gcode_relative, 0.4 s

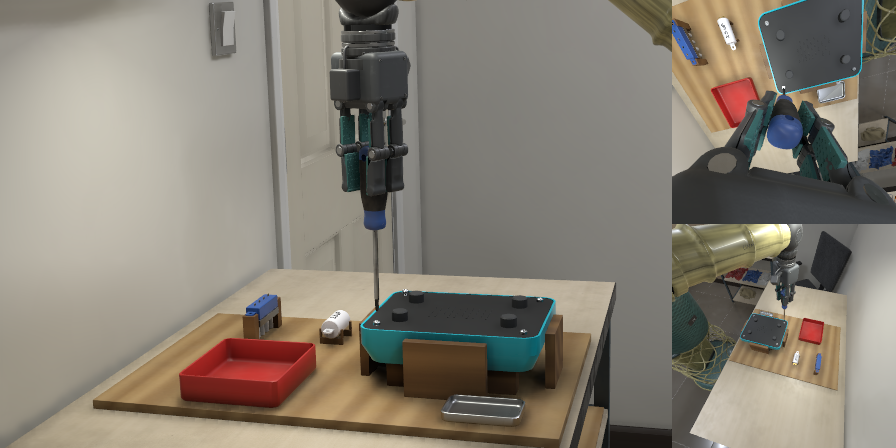R 684 102 1126, 0 0 -100, -82 57 0, 31. Base. Camera 394 1362 1339, 25 -95 -20, -97 -25 -4

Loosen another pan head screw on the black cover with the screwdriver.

G91 G1 X-0.5 Y0.3 Z2.3 A0.0 B0.2 C-50.0 S0.0
